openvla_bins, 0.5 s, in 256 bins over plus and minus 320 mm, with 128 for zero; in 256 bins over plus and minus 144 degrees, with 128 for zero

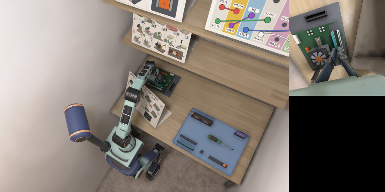R 97 -119 1980, 19 42 89, -51 82 -27, 6. Base. Camera 1800, -19 -41 -89

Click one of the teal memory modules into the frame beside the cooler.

128 127 126 128 128 128 39 128 128 128
